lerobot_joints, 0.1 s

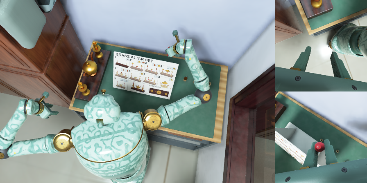R joints 136 83 -82 101 -117 114 -36, 516 -451 328, 49 17 -86, 34 -94 0, 17. L joints 135 90 -73 140 -96 123 -45, 331 298 268, 14 -26 -95, -88 -48 0, 47. Torso joints 158. Base. Camera -107 -131 1444, 34 -6 -94, -23 -97 -2
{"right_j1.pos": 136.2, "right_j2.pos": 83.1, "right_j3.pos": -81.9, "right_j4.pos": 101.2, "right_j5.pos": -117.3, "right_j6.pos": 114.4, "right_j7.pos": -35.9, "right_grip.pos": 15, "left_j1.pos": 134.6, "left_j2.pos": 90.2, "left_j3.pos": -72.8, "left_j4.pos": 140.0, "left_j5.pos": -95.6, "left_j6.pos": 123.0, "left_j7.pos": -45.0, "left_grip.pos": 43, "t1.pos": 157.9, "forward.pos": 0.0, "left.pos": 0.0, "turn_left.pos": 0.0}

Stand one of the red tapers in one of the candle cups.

{"right_j1.pos": 140.1, "right_j2.pos": 76.6, "right_j3.pos": -88.2, "right_j4.pos": 101.4, "right_j5.pos": -114.0, "right_j6.pos": 108.7, "right_j7.pos": -27.6, "right_grip.pos": 9, "left_j1.pos": 134.6, "left_j2.pos": 90.2, "left_j3.pos": -72.9, "left_j4.pos": 139.8, "left_j5.pos": -95.6, "left_j6.pos": 123.0, "left_j7.pos": -45.0, "left_grip.pos": 43, "t1.pos": 157.4, "forward.pos": -0.1, "left.pos": 0.0, "turn_left.pos": 0.0}
